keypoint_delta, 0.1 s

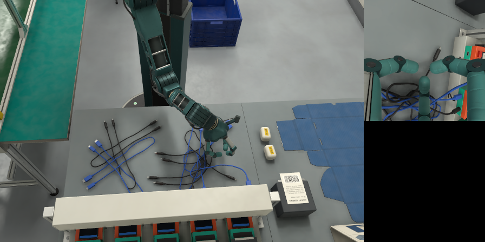R 211 1023 485, 42 79 -46, -32 -34 -88, 21, tips 0 -19 137, 16 9 136, -16 9 137. Base. Camera 1086, 4 85 52, 100 -4 0

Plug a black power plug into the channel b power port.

R504510475493511522492513512t500500500i500500500m500500500 B500500500
